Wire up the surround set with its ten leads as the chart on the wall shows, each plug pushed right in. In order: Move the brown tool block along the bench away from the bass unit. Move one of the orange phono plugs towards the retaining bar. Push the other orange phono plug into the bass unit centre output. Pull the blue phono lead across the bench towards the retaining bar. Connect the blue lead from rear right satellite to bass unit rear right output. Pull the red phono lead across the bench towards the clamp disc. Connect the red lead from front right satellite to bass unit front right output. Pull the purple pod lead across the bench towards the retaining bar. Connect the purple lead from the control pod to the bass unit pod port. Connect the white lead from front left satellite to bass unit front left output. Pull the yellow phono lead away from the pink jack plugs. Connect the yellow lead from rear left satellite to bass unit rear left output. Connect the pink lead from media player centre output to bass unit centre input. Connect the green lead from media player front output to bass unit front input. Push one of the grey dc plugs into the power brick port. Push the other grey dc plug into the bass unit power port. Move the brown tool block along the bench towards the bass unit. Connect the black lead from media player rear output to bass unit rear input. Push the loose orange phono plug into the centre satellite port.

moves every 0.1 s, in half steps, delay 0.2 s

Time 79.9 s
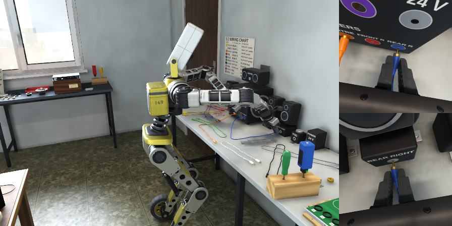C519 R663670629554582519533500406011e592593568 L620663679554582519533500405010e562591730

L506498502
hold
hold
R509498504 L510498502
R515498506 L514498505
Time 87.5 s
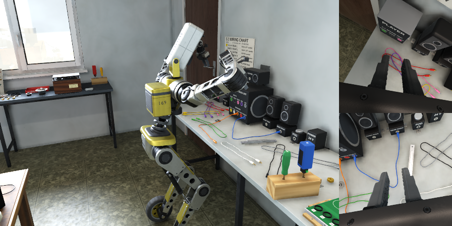C519 R605593615553582521537500407024e570563531 L574592809537588528561500421022e501574758

R501500496 L505498496500502500500
hold
L500500500
hold
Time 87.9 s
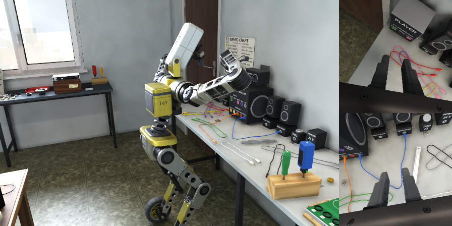C519 R606593618552582523540500408024e576563535 L568592811536588530563500422022e493574758

hold
hold
L500546500
L500592500500500500497
L499610502
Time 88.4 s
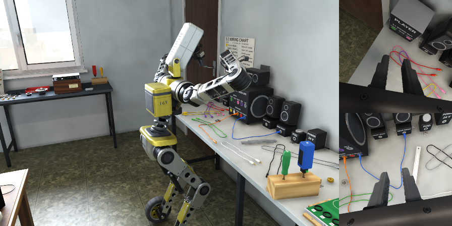C519 R605593618553582523540500408024e576563535 L568592811536588529563500422022e494574758

L500606500
L501606498
L500606500
L499606502
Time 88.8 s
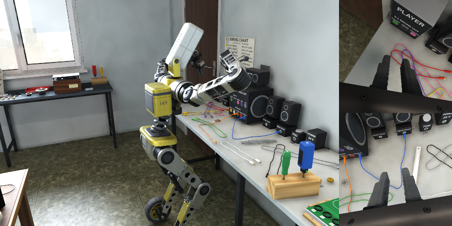C519 R605593618552582523540500408024e576563535 L568614811536588530563500423019e487583761

L500606500500500500497
L500606500
L500604500e503518499
L500592500e509514501
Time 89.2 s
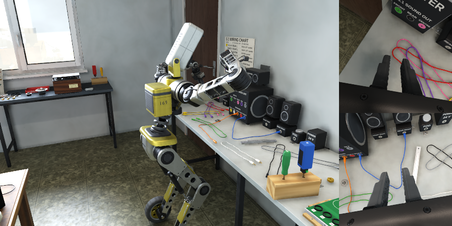C519 R605593618553582523540500408024e576563535 L568637811536588530563500423016e484590761

L500572500
L500540500
L500512500
hold
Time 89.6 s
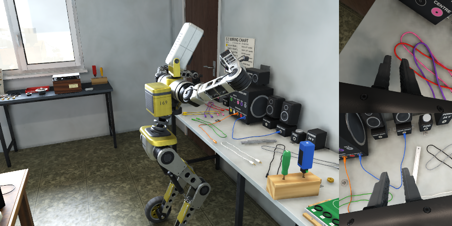C519 R605593618553582523540500408024e576563535 L568657811536588530563500423016e486594762

hold
L512520508500496500500
L524540519500494500500
L527548521500494500500
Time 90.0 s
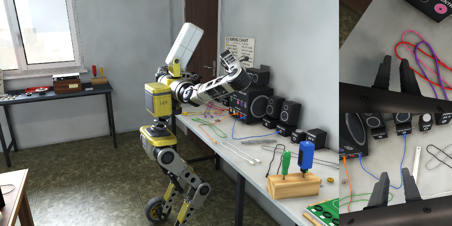C519 R605593618553582523540500408024e576563535 L568659812536588530564500423016e486595762

L522546518500494500500
L512540511
L507534505500498500500
L502524501
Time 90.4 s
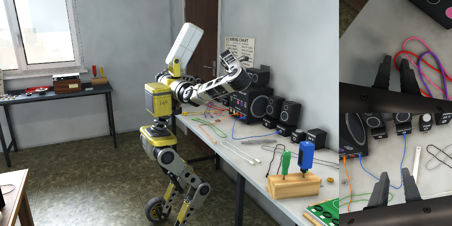C519 R605593618553582523540500408024e576563535 L573669816535589531567500426016e496599761

L500516500
hold
L500502500
L500502500500500500483
